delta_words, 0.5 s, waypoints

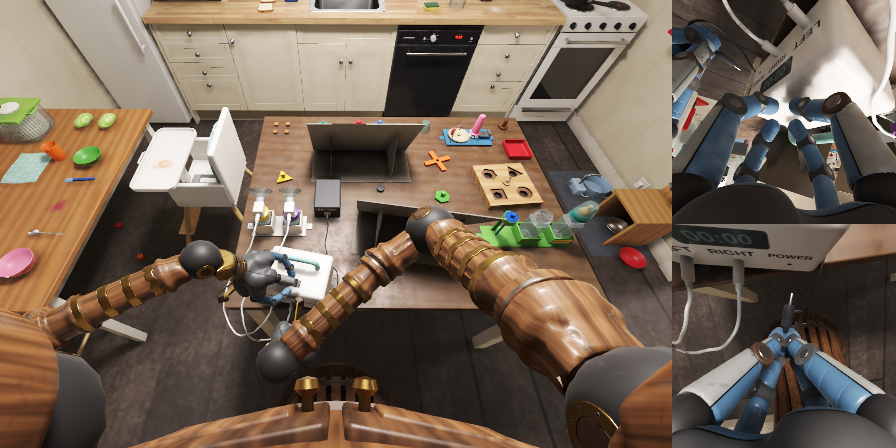R -95 893 179, 7 93 35, 61 24 -76, 1, tips 0 -8 183, 8 2 183, 0 13 182, -9 2 183. L -136 794 309, 52 84 15, -83 46 32, 25, tips 0 22 179, 22 0 179, 0 -22 179, -22 0 179. Base. Head 0 57. Camera 937, 0 84 54, 100 0 0

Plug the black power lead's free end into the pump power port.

R right 1 close 1t500519490i475498486m500475486r527498486 L right 1 down 2 open 1i500500500m500500500r499500500 B500500500 E499500
